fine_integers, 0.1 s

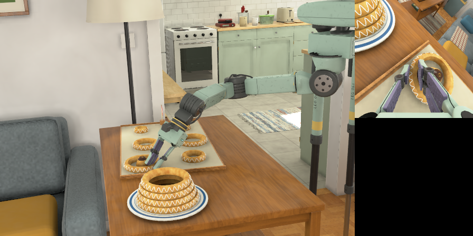R 925 -134 35, 66 -3 -75, 35 -87 34, 19. Base. Camera 1523 1100 614, -47 -83 -29, -86 51 -5
92504,-13374,3516,26770,6890,9927,1931,0,0,0

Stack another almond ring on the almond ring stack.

92509,-13448,3283,26766,6887,9867,1371,-8,2,0
